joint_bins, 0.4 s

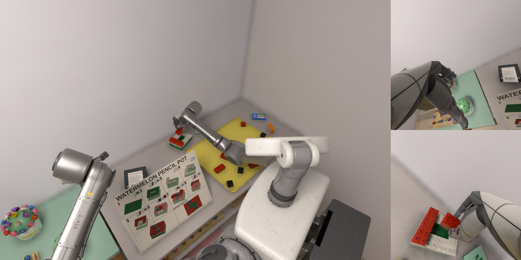R joints 39 21 1 74 17 -77 7, 780 -384 897, -1 0 -100, 100 -5 -1, 15, tips 15 28 134, 17 70 135, 7 48 68, -12 47 60. L joints 62 70 -28 124 71 -98 59, 607 297 1238, 0 0 -100, -100 0 0, 104, tips 9 10 133, 25 -112 135, 6 -113 135, -11 -113 131. Torso joints 761. Base. Camera 17 417 1913, 46 -57 -68, -79 -62 -1

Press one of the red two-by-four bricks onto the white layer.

136 129 123 106 141 144 109 0 128 128 128 128 128 128 128 128 128 128 128 128 128 128 128 128 128 128 128 255 128 128 128 128 128 128 128 128 128 128 128 128 128 128 128 128
